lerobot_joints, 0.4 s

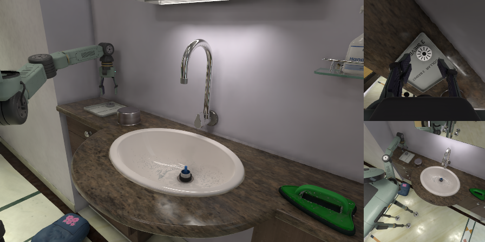R joints -55 103 88 52 81 99 138, 809 314 935, 0 0 -100, 69 -72 0, 63. Torso joints 618. Base. Camera 66 -848 1269, 73 58 -36, 64 -77 4
{"j1.pos": -54.9, "j2.pos": 102.7, "j3.pos": 87.9, "j4.pos": 52.1, "j5.pos": 81.4, "j6.pos": 99.5, "j7.pos": 138.0, "grip.pos": 53, "t1.pos": 617.8, "forward.pos": 0.0, "left.pos": 0.0, "turn_left.pos": 0.0}

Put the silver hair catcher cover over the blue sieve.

{"j1.pos": -56.6, "j2.pos": 98.4, "j3.pos": 89.8, "j4.pos": 56.3, "j5.pos": 83.3, "j6.pos": 94.9, "j7.pos": 136.1, "grip.pos": 53, "t1.pos": 617.8, "forward.pos": 0.0, "left.pos": 0.1, "turn_left.pos": 0.0}
